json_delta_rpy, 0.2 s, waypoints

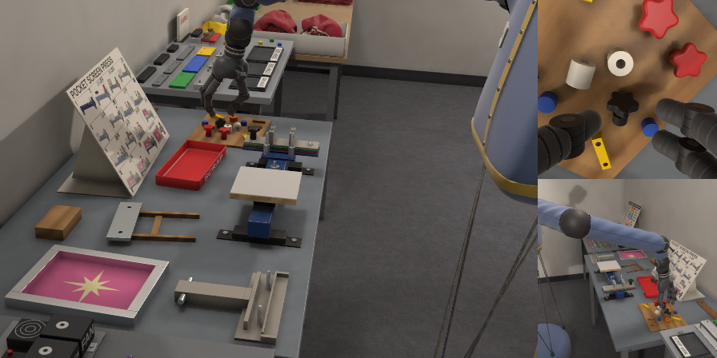R 806 -696 71, 19 -4 -98, 84 52 14, 45, tips 0 -34 176, 15 33 178, -15 33 178. Base. Camera 476 1348 801, 8 -90 -42, -99 -11 5

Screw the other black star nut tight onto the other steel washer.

{"arm": {"position": {"x": -1.2, "y": -0.6, "z": -12.1}, "rotation": {"roll": 0.1, "pitch": 0.1, "yaw": -2.5}, "thumb": {"thumb_x": 0.0, "thumb_y": -0.1, "thumb_z": 0.0}, "index": {"index_x": 0.0, "index_y": 0.1, "index_z": -0.1}, "middle": {"middle_x": 0.0, "middle_y": 0.1, "middle_z": -0.1}}}
